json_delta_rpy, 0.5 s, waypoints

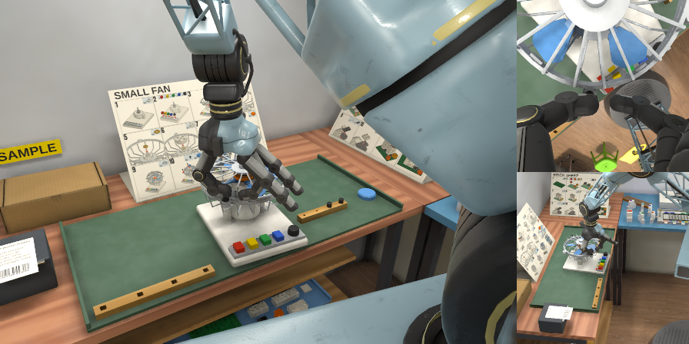R 628 52 142, -3 -6 -100, -56 -83 7, 12, tips 0 -17 153, 30 124 157, 0 18 160, -30 125 157. Camera -49 235 566, 84 -29 -46, -32 -95 1

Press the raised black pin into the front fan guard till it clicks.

{"arm": {"position": {"x": -0.7, "y": -1.8, "z": -7.6}, "rotation": {"roll": -0.6, "pitch": 0.6, "yaw": -0.1}, "grip": 0.16, "thumb": {"thumb_x": 0.0, "thumb_y": -11.0, "thumb_z": 11.1}, "index": {"index_x": 0.0, "index_y": 0.5, "index_z": -0.2}, "middle": {"middle_x": 0.0, "middle_y": 0.3, "middle_z": 0.2}, "ring": {"ring_x": 0.0, "ring_y": -0.1, "ring_z": 0.1}}}
